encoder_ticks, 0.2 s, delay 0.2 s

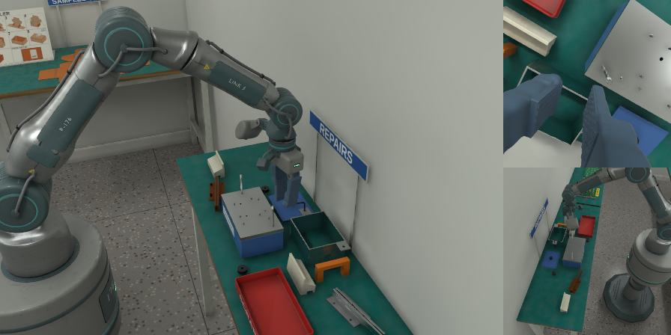R joints -8 36 91 1 53 -16, 618 85 183, -1 1 -100, -40 91 1, 24. Torso joints 195. Base. Camera 438 -901 898, 9 84 -53, 99 -13 -3
1956,2454,3087,2054,2652,1865,24,195,0,0,2048

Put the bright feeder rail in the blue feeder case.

2055,2510,2983,2046,2700,1370,24,195,0,0,2048
